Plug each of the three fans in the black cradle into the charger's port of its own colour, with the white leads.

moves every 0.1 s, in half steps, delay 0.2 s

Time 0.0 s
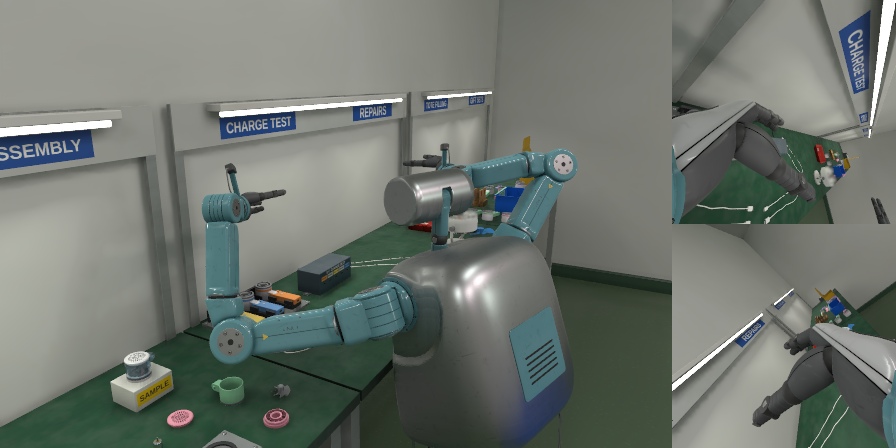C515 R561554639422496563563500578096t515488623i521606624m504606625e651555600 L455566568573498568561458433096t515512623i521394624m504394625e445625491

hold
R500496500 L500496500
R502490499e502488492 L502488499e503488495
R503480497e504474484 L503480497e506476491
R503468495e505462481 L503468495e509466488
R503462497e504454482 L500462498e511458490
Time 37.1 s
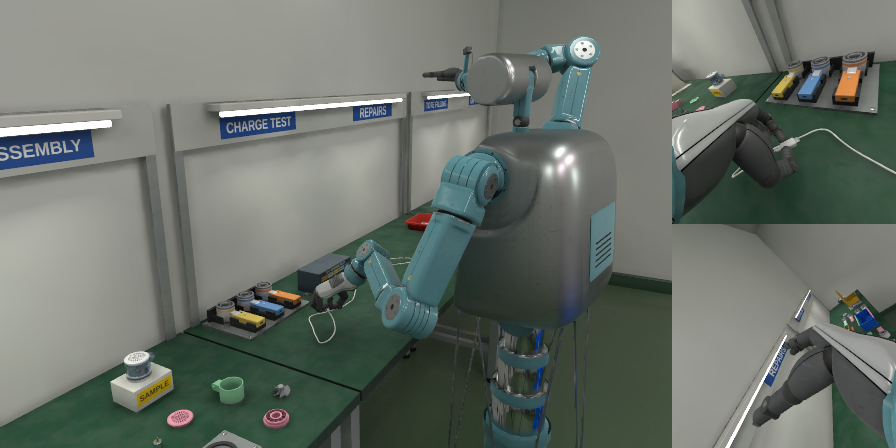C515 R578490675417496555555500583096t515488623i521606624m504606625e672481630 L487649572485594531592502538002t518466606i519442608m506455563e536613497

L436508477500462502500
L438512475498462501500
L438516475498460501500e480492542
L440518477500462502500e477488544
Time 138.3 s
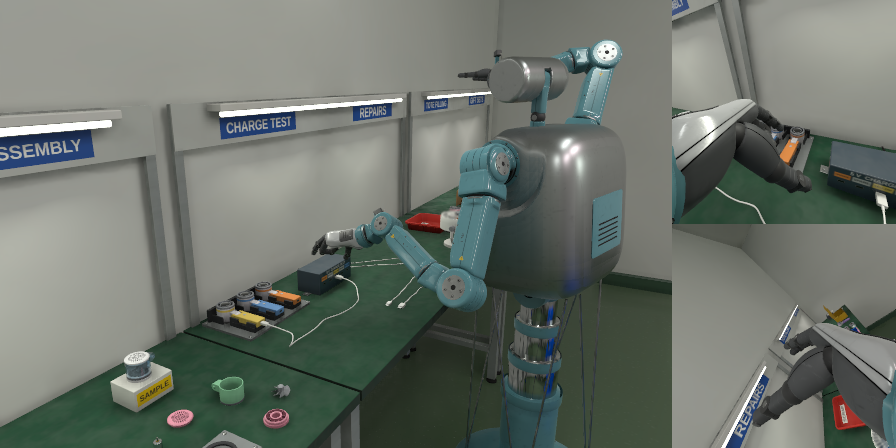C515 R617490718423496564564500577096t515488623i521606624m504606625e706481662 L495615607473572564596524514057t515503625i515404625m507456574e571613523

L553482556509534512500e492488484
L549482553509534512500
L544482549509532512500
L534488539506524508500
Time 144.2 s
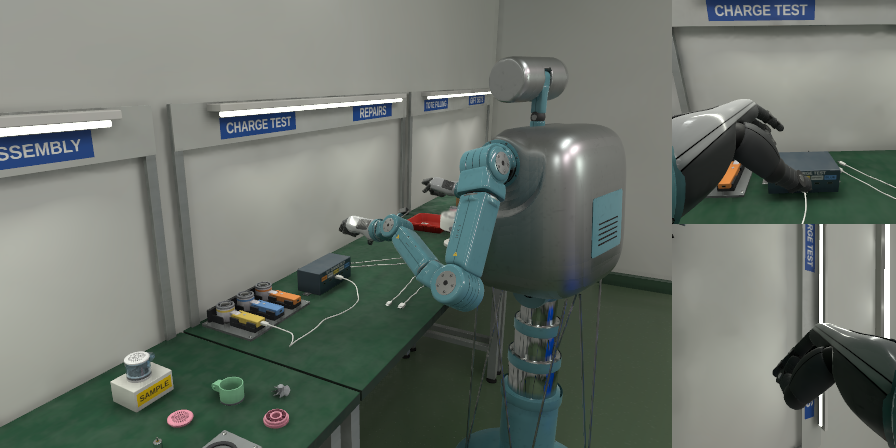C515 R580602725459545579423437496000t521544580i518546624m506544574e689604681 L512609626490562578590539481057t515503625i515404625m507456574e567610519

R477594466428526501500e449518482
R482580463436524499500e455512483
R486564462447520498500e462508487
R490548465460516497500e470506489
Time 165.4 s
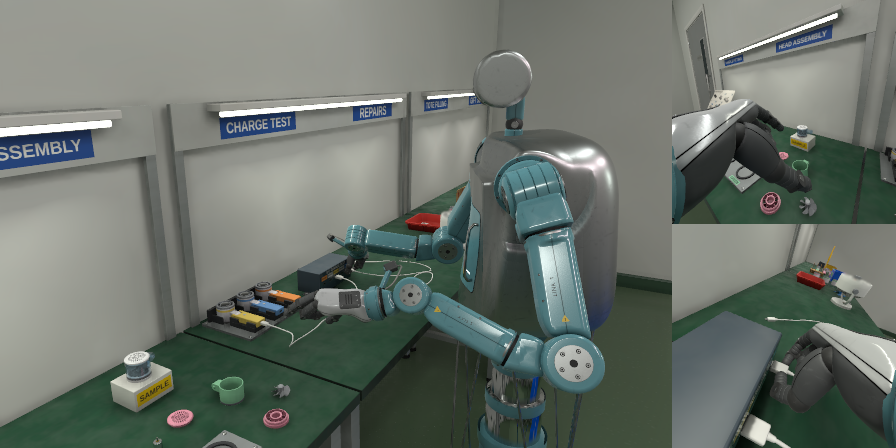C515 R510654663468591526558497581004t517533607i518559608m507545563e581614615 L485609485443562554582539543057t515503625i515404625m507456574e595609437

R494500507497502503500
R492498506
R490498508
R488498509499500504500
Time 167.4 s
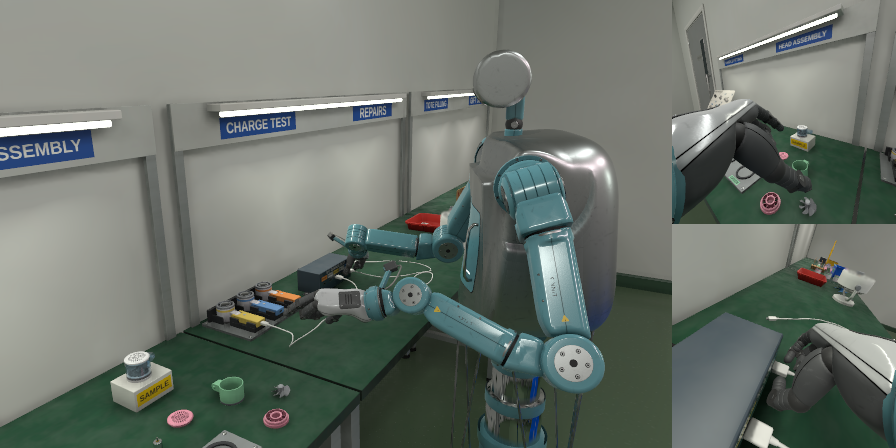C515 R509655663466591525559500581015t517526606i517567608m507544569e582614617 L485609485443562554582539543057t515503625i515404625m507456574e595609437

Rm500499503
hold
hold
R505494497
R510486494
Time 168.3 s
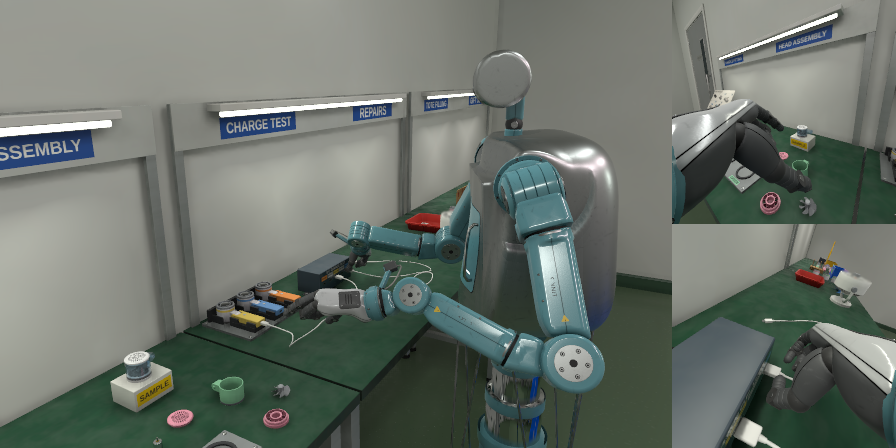C515 R513649662466591524558500582014t517527606i517567608m507543574e586615617 L485609485443562554582539543057t515503625i515404625m507456574e595609437

R520486556500474500500t500503499i500498499
R518494570500468500500t500501500i500499500e552490558
R517498578500466500500t500501500i500498499e553482564
R517498578500464500500i500499500
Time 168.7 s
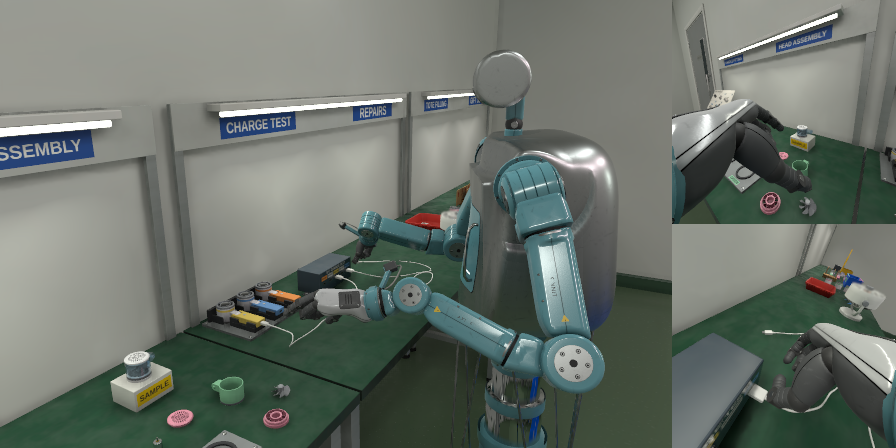C515 R517646672463591518543500590011t517528606i517565607m507543574e595614626 L485609485443562554582539543057t515503625i515404625m507456574e595609437

R517498578500464500500
R515500577500466498500
R515506577500466500500
R515514575500466500500
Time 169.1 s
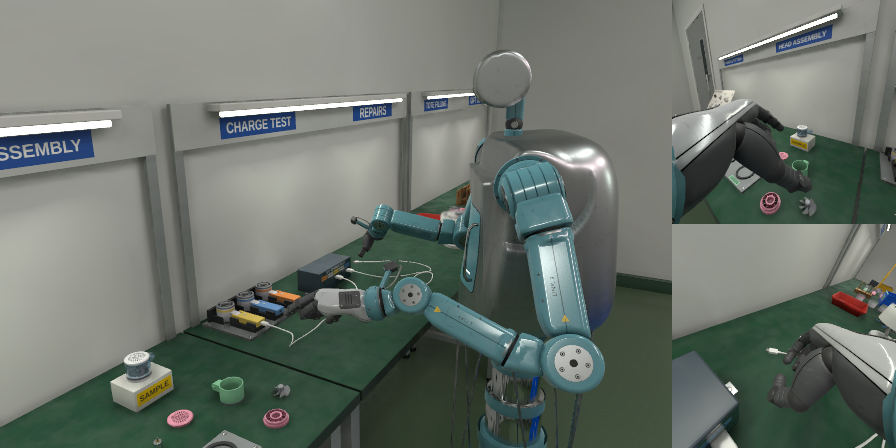C515 R520646689460591507518500598010t517529606i518565608m507543574e604609638 L485609485443562554582539543057t515503625i515404625m507456574e595609437

R514520571500468500500
R513522565500470500500
R509518547500476500500
R507512532500484500500
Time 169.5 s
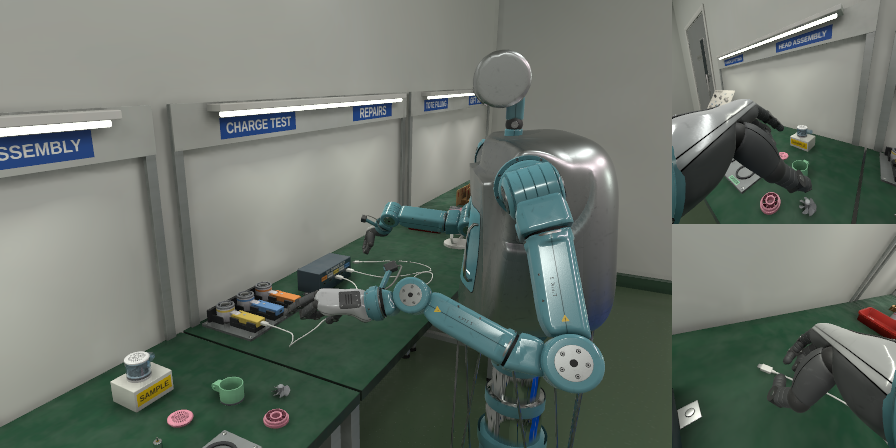C515 R523650703460592497494500600010t517529606i518565608m507543574e609602647 L485609485443562554582539543057t515503625i515404625m507456574e595609437

R505506515
hold
hold
hold
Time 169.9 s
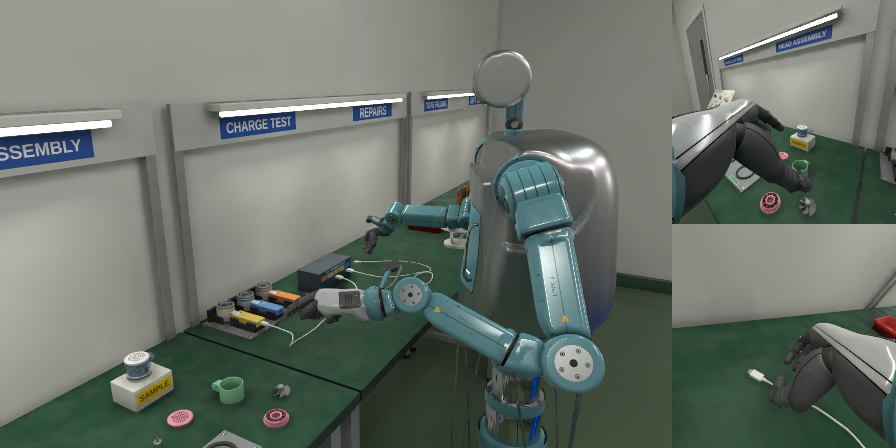C515 R524651708460592494487500599010t517529606i518565608m507543574e610600649 L485609485443562554582539543057t515503625i515404625m507456574e595609437

R494506499
R486514497500502500500
R479524495502504500500
R473530494502506500500
R475532492500506500500
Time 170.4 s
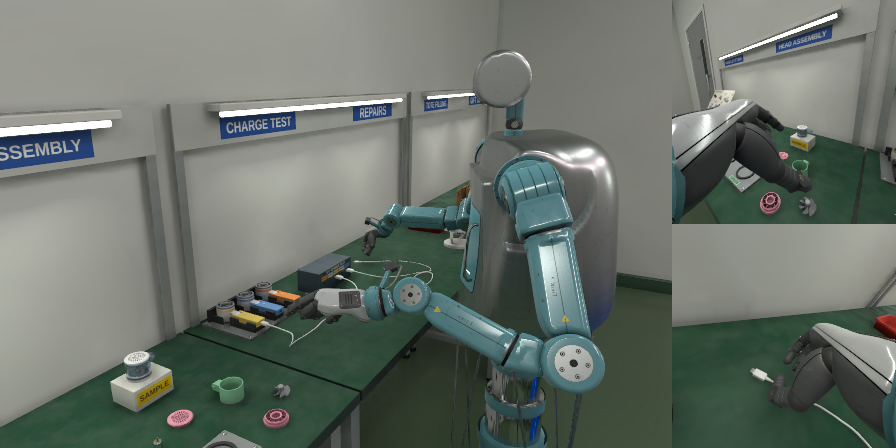C515 R521654707460592495488500599010t517529606i518565608m507543574e607601648 L485609485443562554582539543057t515503625i515404625m507456574e595609437

R479530493500504502500
R487526495
R494522499500502500500
R500514500
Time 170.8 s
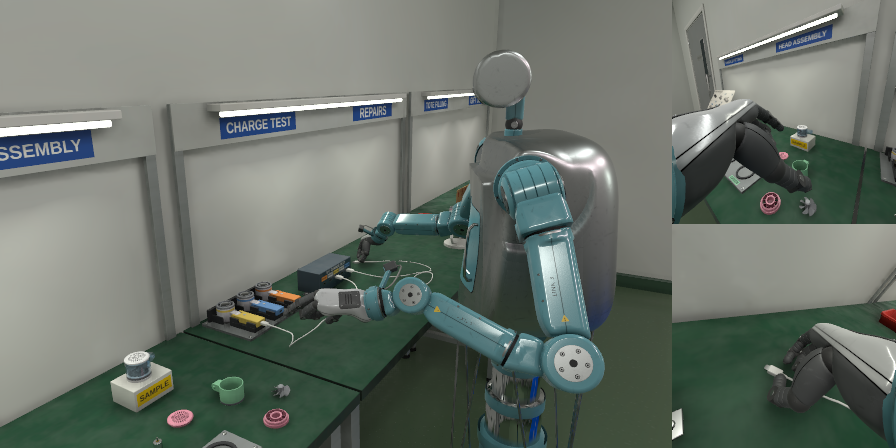C515 R517660706459591496491500600010t517529606i518565608m507543574e600604645 L485609485443562554582539543057t515503625i515404625m507456574e595609437

R502510500
hold
Rt500500501i500501500
Rt500502501i500498501
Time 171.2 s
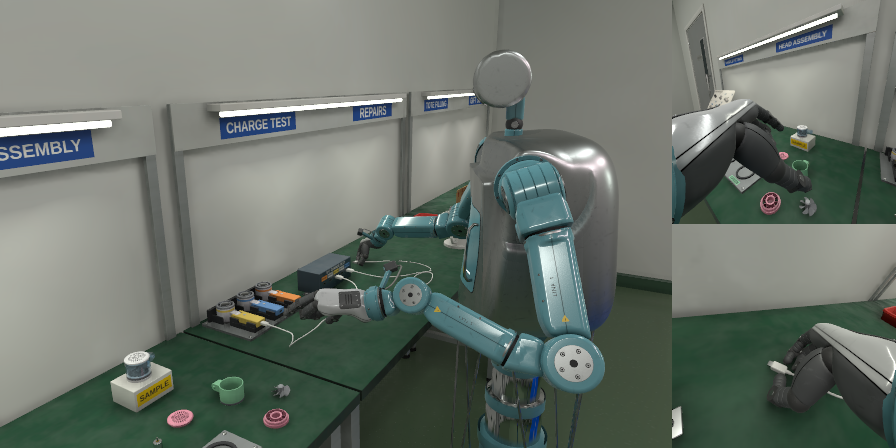C515 R517662706459591497492500600010t518529606i518565607m507543574e599604644 L485609485443562554582539543057t515503625i515404625m507456574e595609437

Rt500504501i500496501
Rt500505500i501495500
Ri501495500
Ri501495500
Ri500495500
Rt500498500i500499499
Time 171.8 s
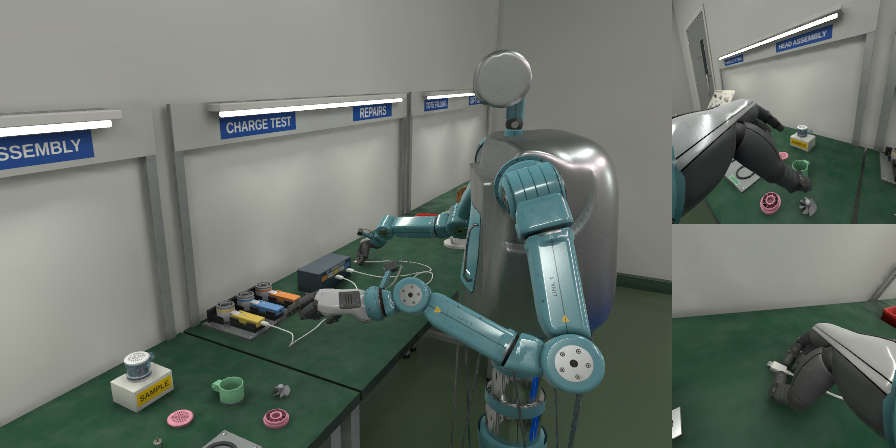C515 R517662706459591497492500600003t518533606i519560608m507543574e599604644 L485609485443562554582539543057t515503625i515404625m507456574e595609437

Rt500502499i500497498m500500498
Rt500506497i501495496m500500497
Rt500507497i501494497m500500497
Rt500508497i501492497m500500497
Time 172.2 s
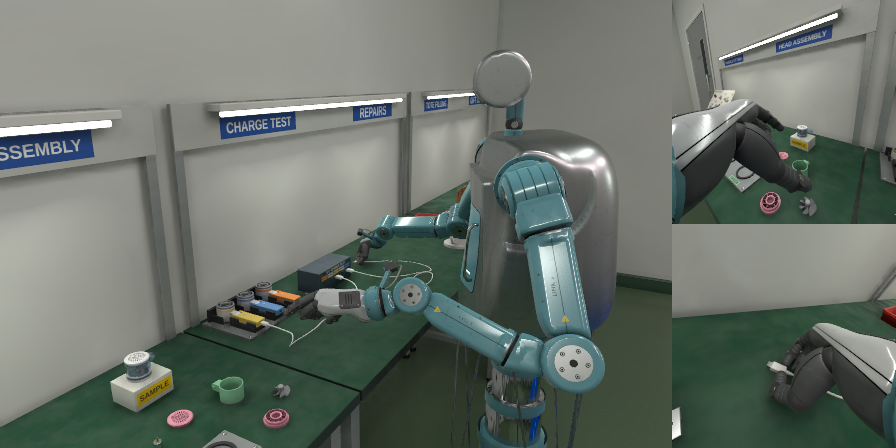C515 R517662706459591497492500600002t518533606i518558607m507543573e599604644 L485609485443562554582539543057t515503625i515404625m507456574e595609437

Rm500500497
Rm500500497
Rm500500497
hold
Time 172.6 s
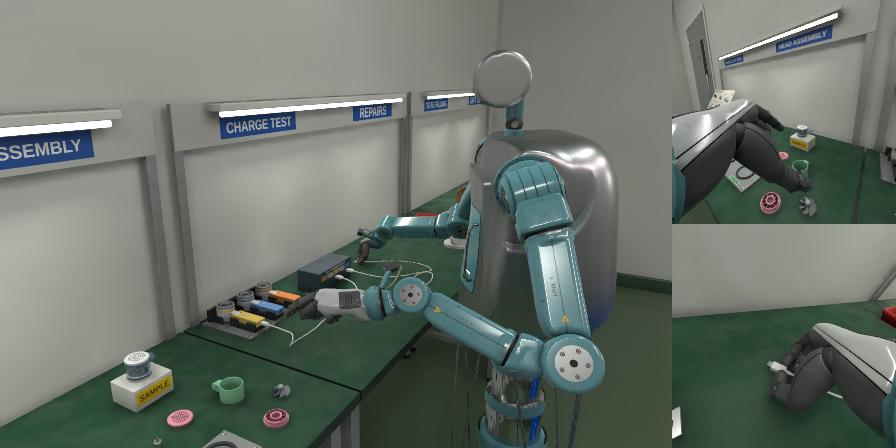C515 R517662706459591497492500600002t518534606i518557608m507543569e599604644 L485609485443562554582539543057t515503625i515404625m507456574e595609437

Rm500500497
R500504500e503496505
R500500498
R505494495500500500500m500501498
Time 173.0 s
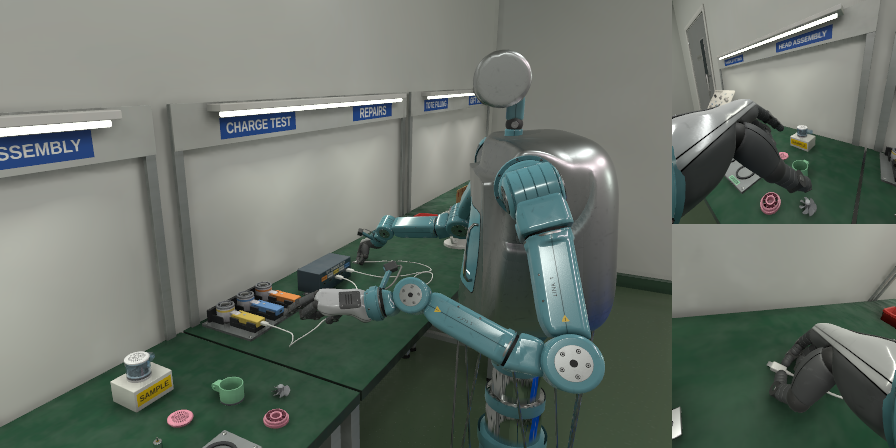C515 R517662706459591497492500600002t518534606i518557608m507543565e599604645 L485609485443562554582539543057t515503625i515404625m507456574e595609437

R515488489t500506497i501493496
R528486484t500503498i501496497
R540488477i501496498m500501499
R548492472m500501500
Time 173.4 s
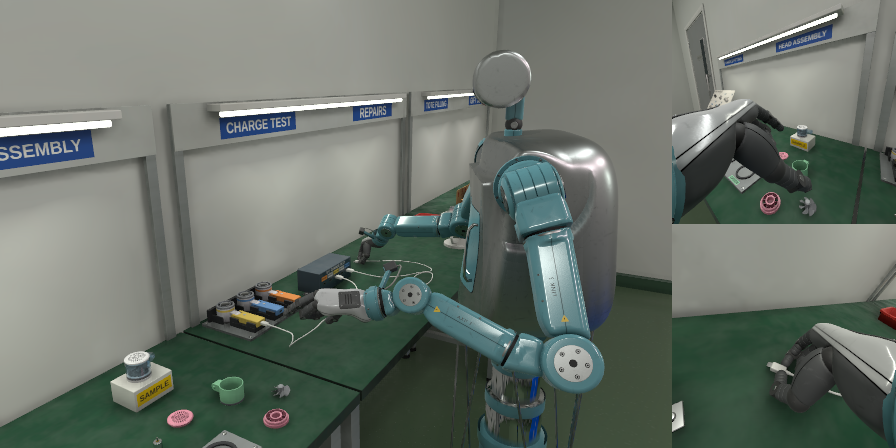C515 R520660704459591497492499600002t518534606i518557608m507544563e605604645 L485609485443562554582539543057t515503625i515404625m507456574e595610437

R551494469
R553496467t500504498i501495497
R553496467t500502499i500496498
R549496468t500503498
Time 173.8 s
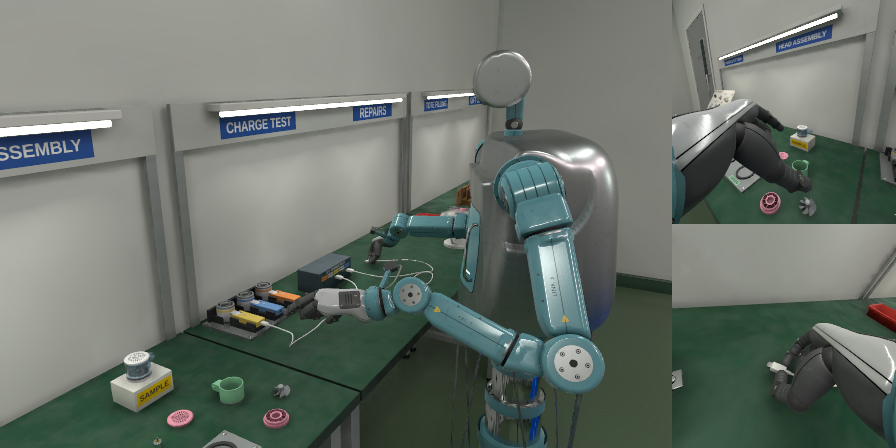C515 R531658697459591497492499600002t518534606i519558608m507545563e618605642 L485609485443562554582539543057t515503625i515404625m507456574e595609437

R544496469t500504498i501494497e550494487
R525492471500502500500t500503498i501495497m500500499
R496488474500504500500t500502499i501496498
R462486479500508500500m500499500
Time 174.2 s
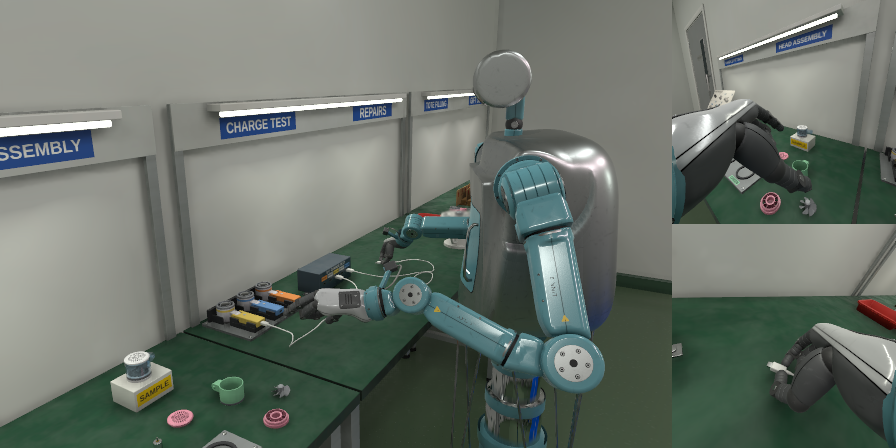C515 R539657691459591498493499600002t518534606i518558608m507545563e628605639 L485609485443562554582539543057t515503625i515404625m507456574e595609437

R434482482500510500500
R420480483500510498500m500500501
R416480482500510498500
R424482472502512500500e421514487
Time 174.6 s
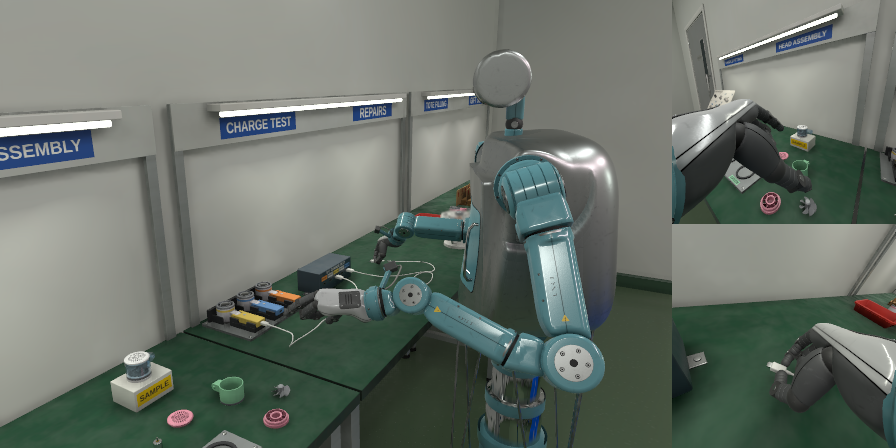C515 R528654687459591500499499600002t518534606i519558608m507545563e617609637 L485609485443562554582539543057t515503625i515404625m507456574e595609437

R436484456502512500500e435514479
R454490436502512500500e451518466
R469494415502514500500e466522451
R480496401500514500500e475524443
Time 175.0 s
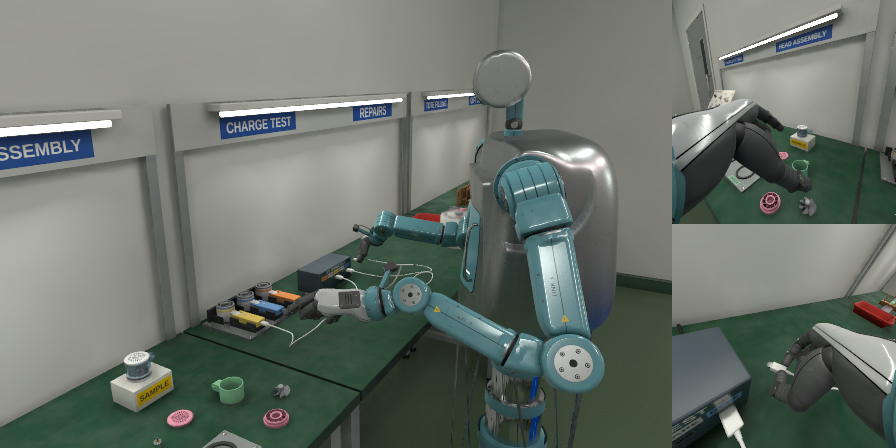C515 R514650678460591505508498600002t518534606i519558608m507545564e603612632 L485609485443562554582539543057t515503625i515404625m507456574e595610437

R484496395500514500500e475522439
R477500381500510502500t500502499i502489495e472520434
R481500389502512499500t500504499i501493497e471514440
R484500393500512500500t500504498m500500499e471508456
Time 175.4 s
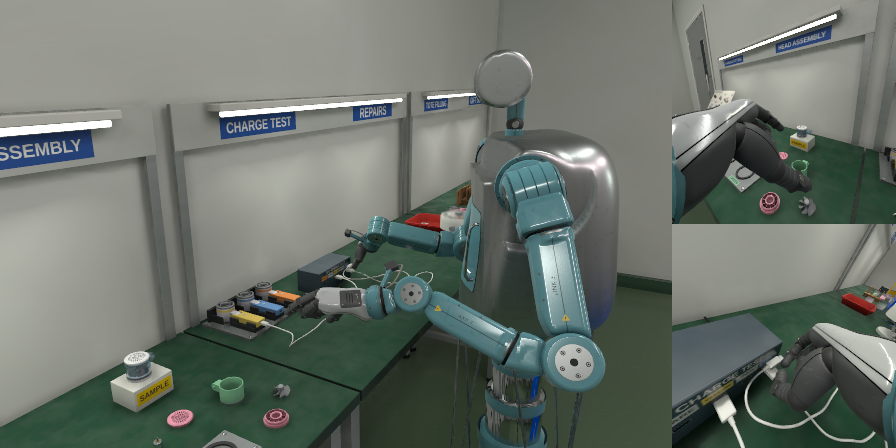C515 R510650657460591510518497598000t518536605i519554606m507545564e597617619 L485609485443562554582539543057t515503625i515404625m507456574e595609437

R487500398500514500500t500501502i500499502m499499511e469504458
R491500432t500501502i500499502e477502468
R496500472t500502502i500499502e491500486
Rt500504501m500500503
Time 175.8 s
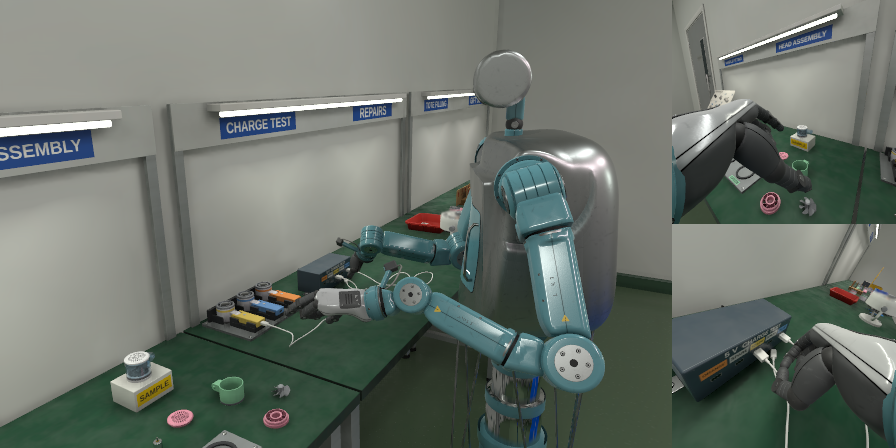C515 R507649637461591514526496596000t518538606i519552607m506543572e591618610 L485609485443562554582539543057t515503625i515404625m507456574e595609437

R500500500500500500500t499500500
R500500500t500502498i500497498m500500498
Rt500502498m500500497
Rt501504498i501496498m500500497
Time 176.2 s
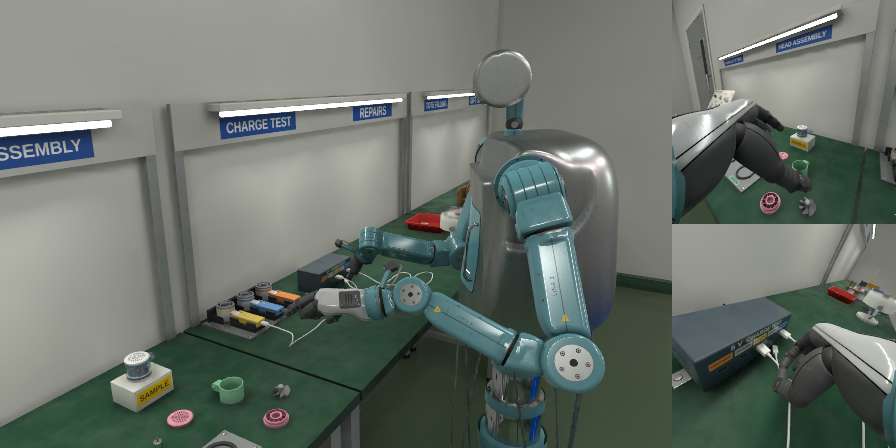C515 R507649636462591514526496596000t517539607i519552608m506543574e591618610 L485609485443562554582539543057t515503625i515404625m507456574e595609437

Rt500502499i500498499m500500497
Rt503502500i500501501m500500499
Rt521512501i497519511m500499514
Rt538526495i498556511m498525548
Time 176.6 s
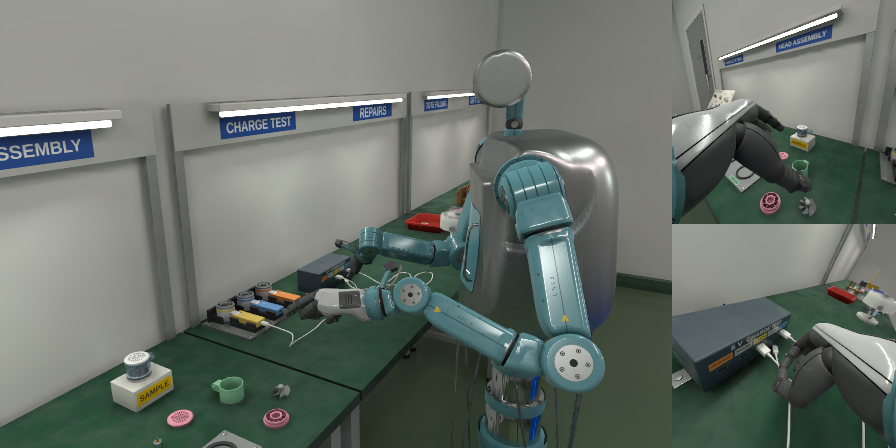C515 R507649636462591514526496596000t518540606i519551608m506544570e591618610 L485609485443562554582539543057t515503625i515404625m507456574e595609437

Rt540540483i505575497m496578549
Rt524546472i508567479m499608512
Rt502541470i508534482
Rt491526480i505511491
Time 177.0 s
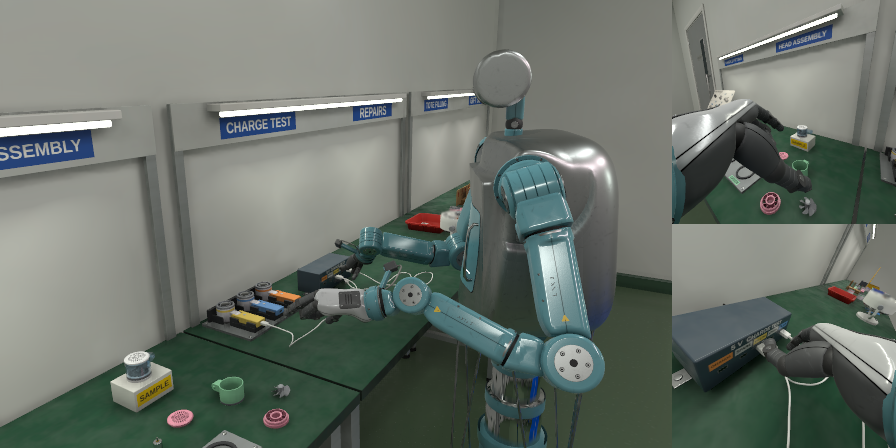C515 R507649636462591514526496596028t565578593i521627611m503615625e591618610 L485609485443562554582539543057t515503625i515404625m507456574e595609437

Rt492511492i501498503m500507493
Rt497496503i495479516m499479514
Rt496479512i491446526m499431519
Rt486465513i493424518m501402486
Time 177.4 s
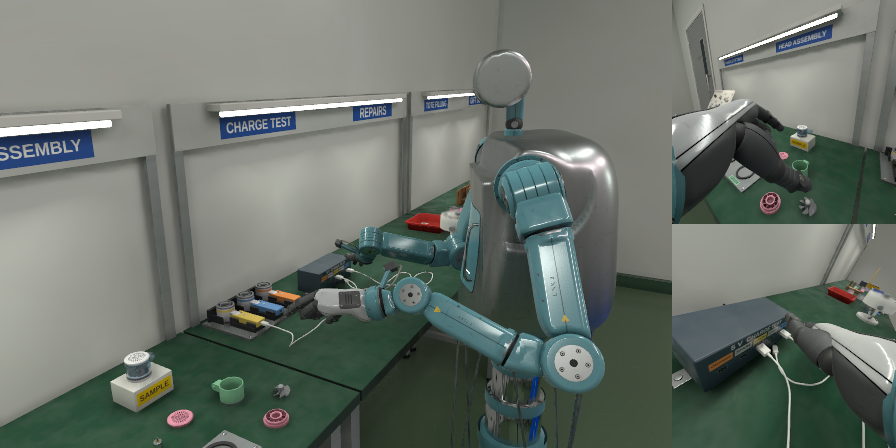C515 R507649636462591514526496596022t557602576i524632609m504645609e591618610 L485609485443562554582539543057t515503625i515404625m507456574e595609437

Rt473456504i498432505m503422458
Rt471462497i501461497m502464457
Rt479474494i501485497m501492479
Rt491489497m500498493
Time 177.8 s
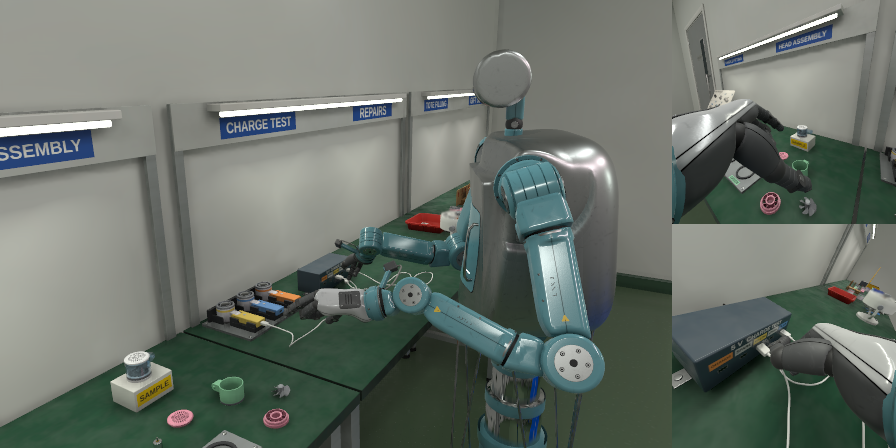C515 R507649636462591514526496596000t533557586i517552626m506545584e591618610 L485609485443562554582539543057t515503625i515404625m507456574e595609437

Rt496498497i500497499m500500495
R506498501t499499498m500500496
R516492504499498498500t499499499
R527488508497496497500t499499498
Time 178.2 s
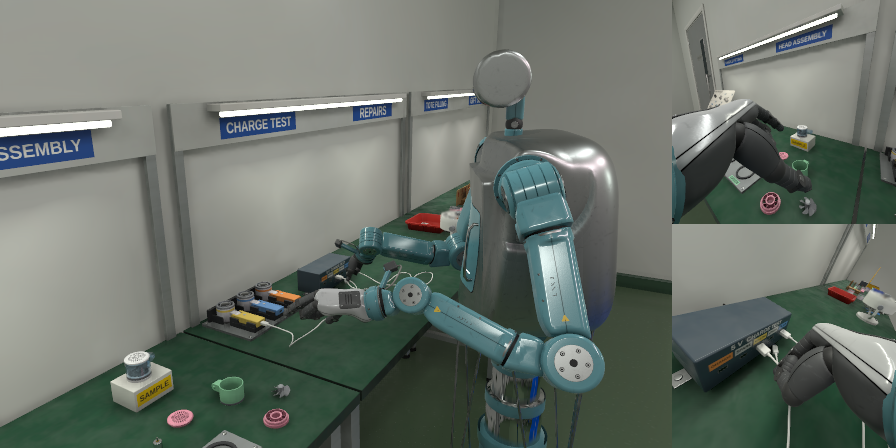C515 R508649636462591514526496596000t523545583i517548625m506544575e592618610 L485609485443562554582539543057t515503625i515404625m507456574e595609437

R539486515495494495500t498500498
R545490519495494495500
R548500524497496495500
R545510527497496495500
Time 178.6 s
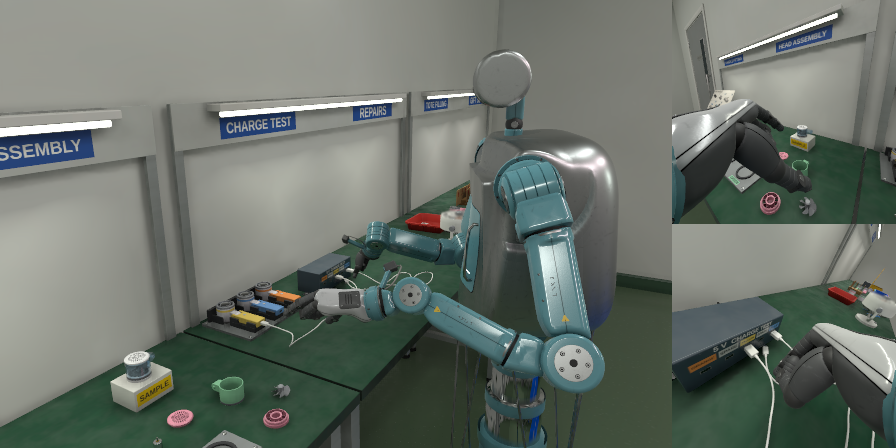C515 R515647639464593510523498597000t521545580i517548624m506544574e598619613 L485609485443562554582539543057t515503625i515404625m507456574e595609437

R541516528497496497500
R530524521497496497500
R518534510e522498511
R507536504
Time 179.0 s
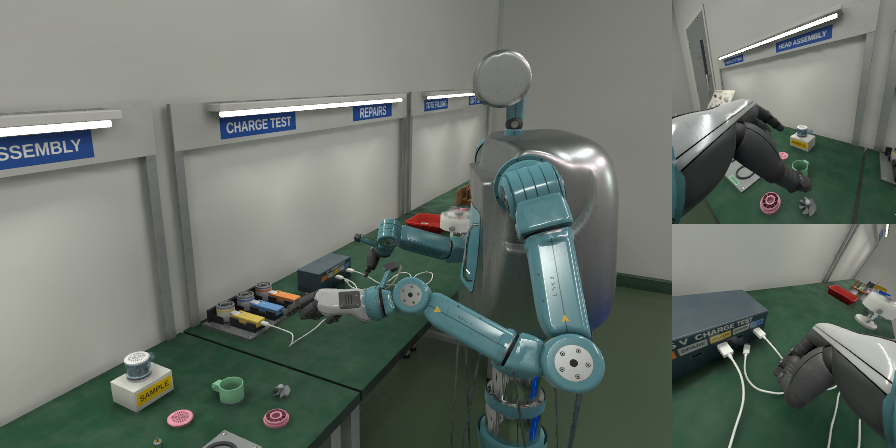C515 R524650644466594507520500598000t521545580i517548624m506544574e607619616 L485609485443562554582539543057t515503625i515404625m507456574e595609437

R502532500
R500524500
R500518500
R504510499
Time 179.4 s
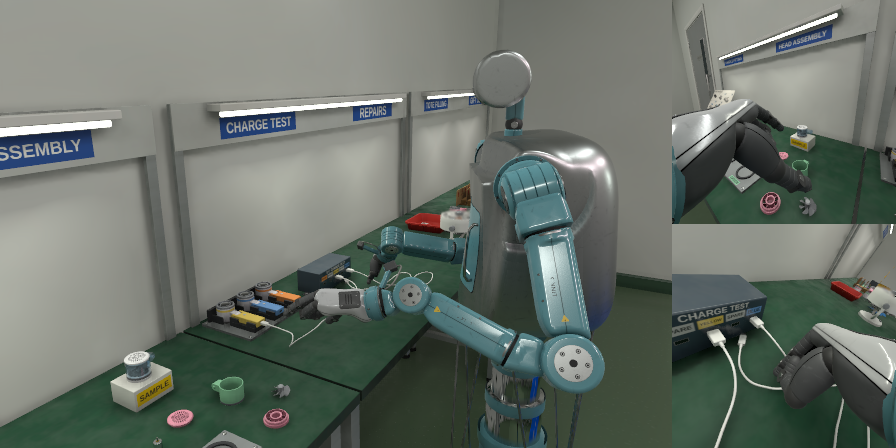C515 R525657645466594507520500598000t521545580i517548624m506544574e609619617 L485609485443562554582539543057t515503625i515404625m507456574e595609437

R511504496
R520502492
R527500490
R532500487
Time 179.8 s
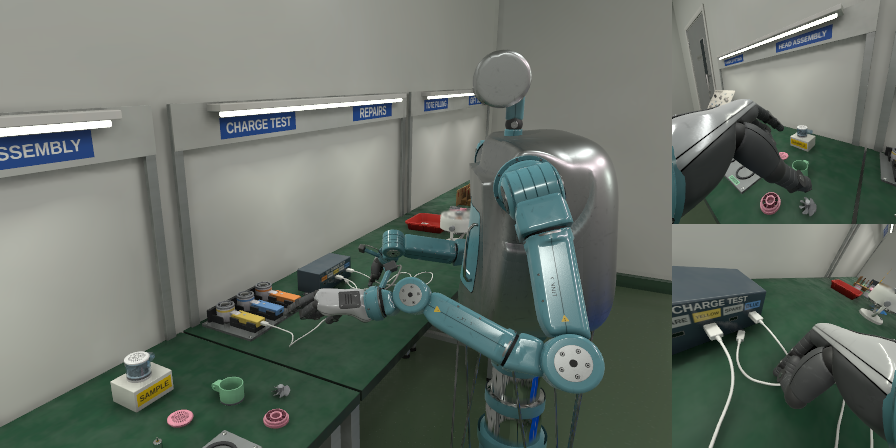C515 R527658644466594507520500598000t521545580i517547624m506544574e612619616 L485609485443562554582539543057t515503625i515404625m507456574e595609437

R538500486
R545502484e544494498
R547502482
R549502483
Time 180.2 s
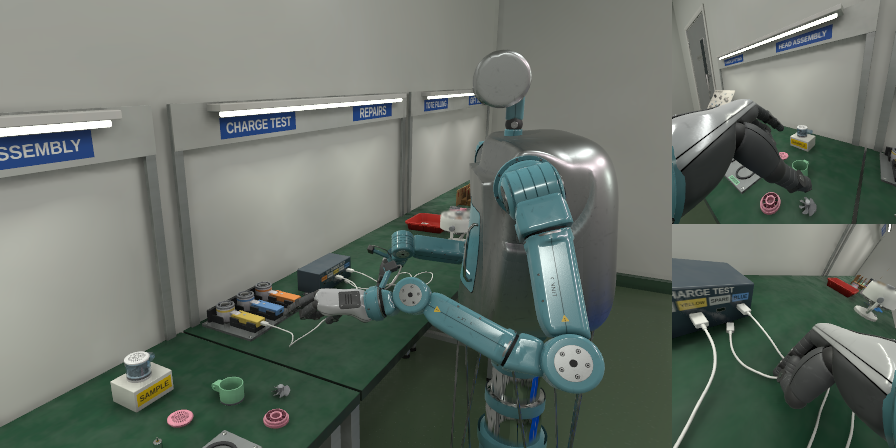C515 R535658641466594507520500598000t521545580i517547624m506544574e619618615 L485609485443562554582539543057t515503625i515404625m507456574e595609437

R550502481
R545500482
R537502484
R523498491i500501500
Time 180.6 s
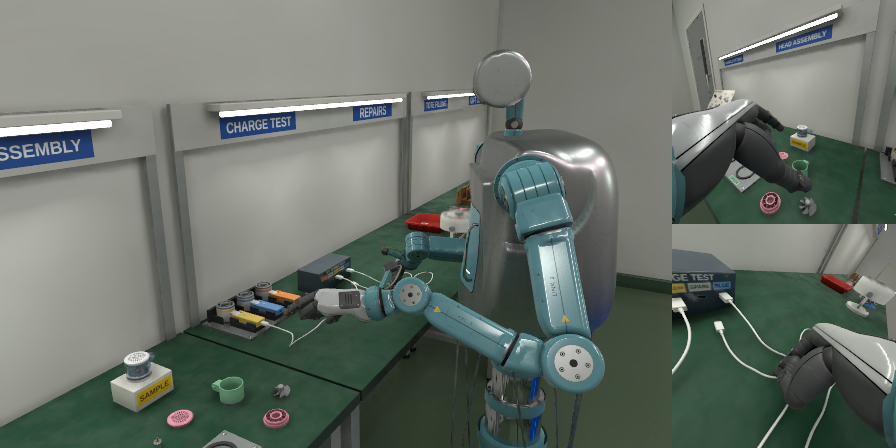C515 R545658637466594507520500598000t521545580i517547624m506544574e630616613 L485609485443562554582539543057t515503625i515404625m507456574e595609437

R507492497
R495484503e493500511
R488476505i500499500
R484464507i500498499
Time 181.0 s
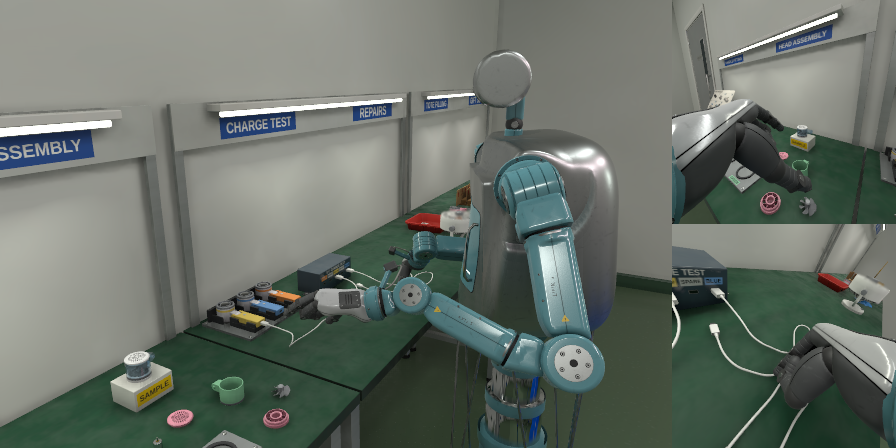C515 R548656636466594507520500598000t521545580i517548624m506544574e632616613 L485609485443562554582539543057t515503625i515404625m507456574e595609437

R480450508i500499500
R480446506i500501500
R484452507i500501500
R491468504
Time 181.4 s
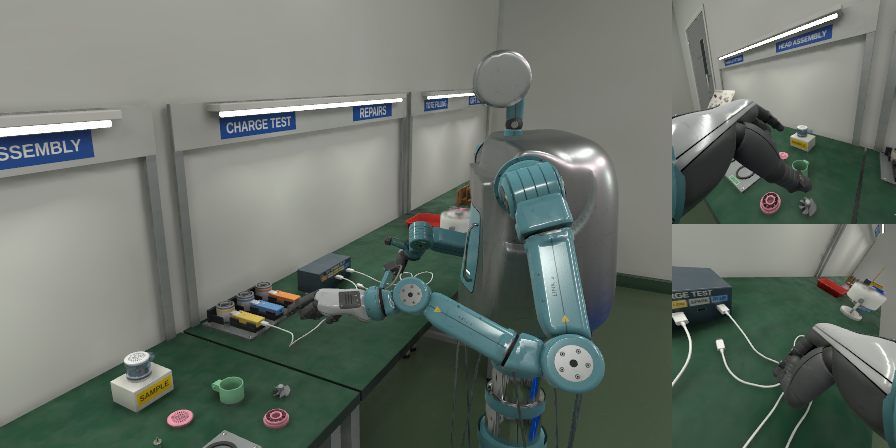C515 R544647638466594507520500598000t521545580i517548625m506544574e627617615 L485609485443562554582539543057t515503625i515404625m507456574e595609437

R495484503
hold
hold
hold
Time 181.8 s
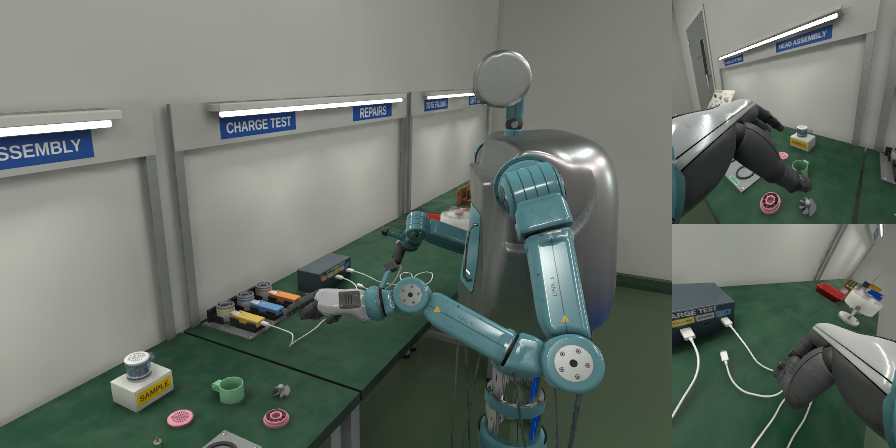C515 R543642638466594507520500598000t521544580i518545624m506544574e624617615 L485609485443562554582539543057t515503625i515404625m507456574e595609437

hold
hold
R499502498
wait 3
R498510501500498500500e504496509
R498524501500494500500
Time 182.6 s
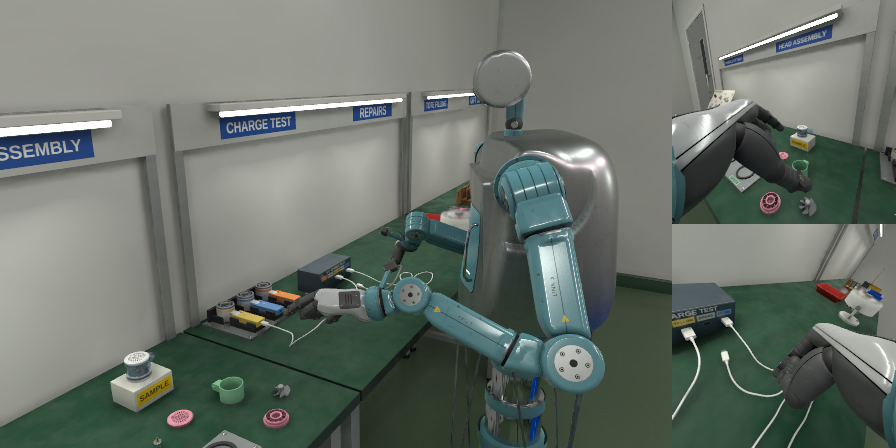C515 R542642638466594507520500598000t521544580i518545624m506544574e624617615 L485609485443562554582539543057t515503625i515404625m507456574e595609437

R498538501500490500500
R495546503500488500500
R495544503500488500500
R498538501500492500500
